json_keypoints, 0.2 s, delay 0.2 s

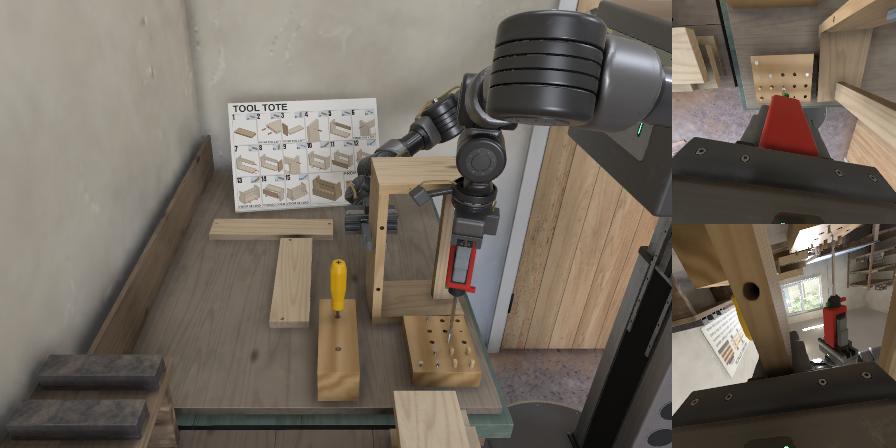R 542 2 176, -5 100 0, -100 -5 0, 18. L 412 150 227, 2 -1 -100, -26 -97 1, 42. Base. Camera 631 883 741, -1 -86 -51, -100 1 1
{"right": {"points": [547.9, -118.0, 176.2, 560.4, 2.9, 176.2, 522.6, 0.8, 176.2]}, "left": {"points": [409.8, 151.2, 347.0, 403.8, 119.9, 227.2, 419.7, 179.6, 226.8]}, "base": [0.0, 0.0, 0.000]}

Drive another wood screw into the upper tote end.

{"right": {"points": [547.9, -118.0, 176.3, 551.5, 2.4, 176.2, 531.5, 1.3, 176.3]}, "left": {"points": [407.8, 141.1, 421.8, 403.1, 114.6, 302.0, 416.5, 165.0, 301.7]}}
